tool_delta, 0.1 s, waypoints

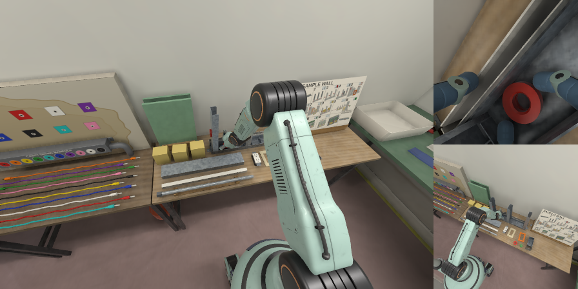R 58 721 623, -20 81 56, 27 59 -76, 61, tips 0 -38 147, 33 19 147, -33 19 146. Base. Head -12 50. Camera 759, 0 77 64, 100 0 0

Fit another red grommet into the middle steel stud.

R499501504500500500487t500506500i495498500m509495500 B500500500 E503500
